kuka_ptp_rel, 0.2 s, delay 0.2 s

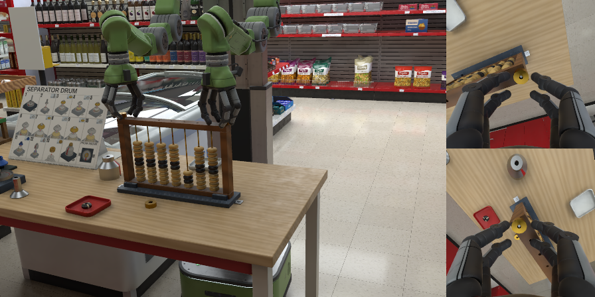R joints -8 23 44 43 124 142 -14, 610 -120 1048, -1 0 -100, -83 55 0, 35, tips 19 -25 147, 18 25 146, -18 25 147, -18 -25 147. L joints 0 32 34 42 128 138 10, 644 195 1048, 0 0 -100, 46 89 0, 34, tips 18 24 146, 18 -25 146, -18 -25 146, -18 25 147. Torso joints 832. Base. Camera 1823 639 1372, -89 -33 -31, -33 94 -5

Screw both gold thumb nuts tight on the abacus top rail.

R: PTP_REL {A1 -0.07, A2 -3.36, A3 5.94, A4 -3.47, A5 1.14, A6 -1.74, A7 -24.18}
R: GRIP(34.5)
L: PTP_REL {A1 0.85, A2 0.68, A3 -3.25, A4 3.79, A5 -1.92, A6 2.57, A7 22.97}
L: GRIP(33.6)
